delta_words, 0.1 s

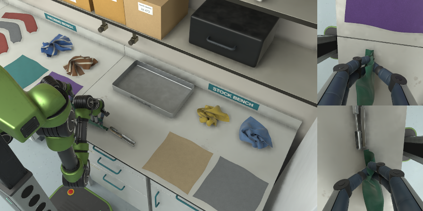R -335 1360 1019, 0 100 0, -54 -1 -84, 0, tips 0 -5 146, 12 4 147, -12 7 147. L -524 1361 1139, 0 100 0, 51 0 86, 0, tips 0 6 146, 12 -8 147, -12 -7 147. Base. Camera 1437, -1 77 64, 100 1 0

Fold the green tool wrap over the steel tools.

R right 6 down 24 away 10 tipaway 0 open 1t500529482i500479487m500478488 L right 7 down 24 away 10 tipnear 1t500471482i500523487m500521489 B500500500
